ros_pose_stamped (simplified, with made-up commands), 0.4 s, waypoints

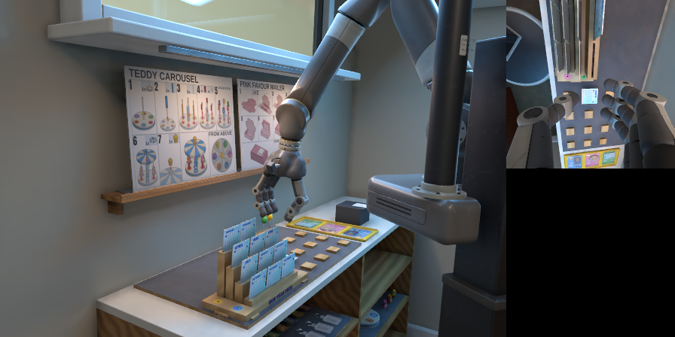R 418 271 190, 11 9 -99, 77 62 14, 41, tips 0 -33 176, 30 31 178, 0 31 178, -30 31 178. Base. Camera -671 697 478, 94 -30 -14, -30 -95 3
pose: {position: {x: 0.4184, y: 0.2712, z: 0.1901}, orientation: {x: 0.432, y: 0.899, z: 0.063, w: 0.030}}
gripper: {position: 0.0408}
thumb: {thumb_x: 0.0000, thumb_y: -0.0331, thumb_z: 0.1760}
index: {index_x: 0.0303, index_y: 0.0312, index_z: 0.1782}
middle: {middle_x: 0.0000, middle_y: 0.0310, middle_z: 0.1781}
ring: {ring_x: -0.0303, ring_y: 0.0311, ring_z: 0.1782}
base: {forward: 0.0000, left: 0.0000, turn_left: 0.000}

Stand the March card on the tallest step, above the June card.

pose: {position: {x: 0.4923, y: 0.2228, z: 0.0660}, orientation: {x: 0.432, y: 0.899, z: 0.071, w: 0.034}}
gripper: {position: 0.0509}
thumb: {thumb_x: 0.0000, thumb_y: -0.0377, thumb_z: 0.1758}
index: {index_x: 0.0303, index_y: 0.0363, index_z: 0.1781}
middle: {middle_x: 0.0000, middle_y: 0.0363, middle_z: 0.1783}
ring: {ring_x: -0.0303, ring_y: 0.0356, ring_z: 0.1781}
